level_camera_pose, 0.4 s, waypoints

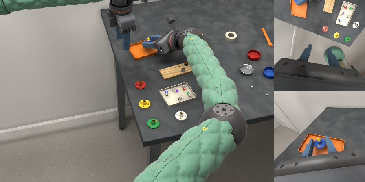R 45 981 1177, -71 46 53, 60 0 80, 38. L -48 811 977, 0 100 0, 39 0 -92, 50. Camera 1019, 0 73 68, 100 0 0
R511745544429546553560500580038 L488703494500600500539500408050

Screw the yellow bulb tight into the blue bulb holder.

R511749545429546553560500580000
